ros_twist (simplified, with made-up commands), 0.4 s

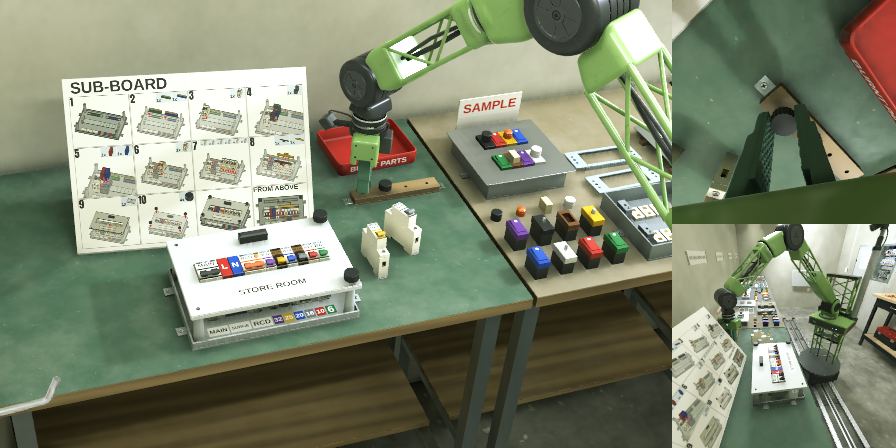R 936 -181 27, 0 -1 -100, 41 -91 0, 22. Base. Camera 176 1213 1165, 40 -68 -61, -84 -54 5

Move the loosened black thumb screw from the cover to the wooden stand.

twist: {linear: {x: -0.001, y: -0.001, z: -0.021}, angular: {x: 0.00, y: 0.00, z: 0.00}}
gripper: {position: 0.010}
cmd_vel: {linear: {x: 0.000, y: 0.000}, angular: {z: 0.000}}
